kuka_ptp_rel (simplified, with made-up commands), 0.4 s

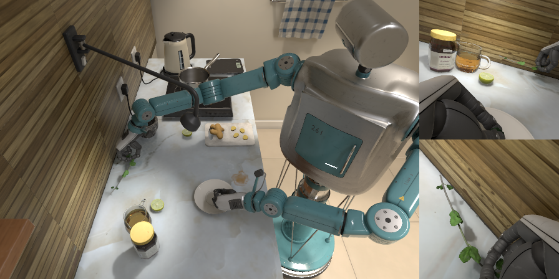R joints 59 47 -30 49 49 -64 19, 603 -538 40, -3 17 -99, 87 -48 -11, 0, tips 18 40 106, 20 51 107, 7 45 63. L joints 71 8 -92 78 -129 19 -94, 481 -187 52, -27 -77 -57, -95 32 1, 0, tips 16 -39 124, 18 -49 125, 6 -45 63. Torso joints 349. Camera 882 185 849, -50 -51 -70, -71 70 0

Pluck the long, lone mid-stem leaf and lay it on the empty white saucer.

R: PTP_REL {A1 -1.30, A2 -1.71, A3 0.14, A4 -3.64, A5 -0.14, A6 3.80, A7 -1.60}
R: SET_thumb({thumb_x -0.1, thumb_y -2.6, thumb_z 1.5})
R: SET_index({index_x -0.5, index_y 2.2, index_z 2.3})
L: PTP_REL {A1 -1.67, A2 -0.87, A3 -1.31, A4 -2.97, A5 0.07, A6 -2.74, A7 -1.36}
L: GRIP(0.3)
L: SET_thumb({thumb_x -0.8, thumb_y 3.4, thumb_z 2.0})
L: SET_index({index_x -1.2, index_y -5.3, index_z 2.0})
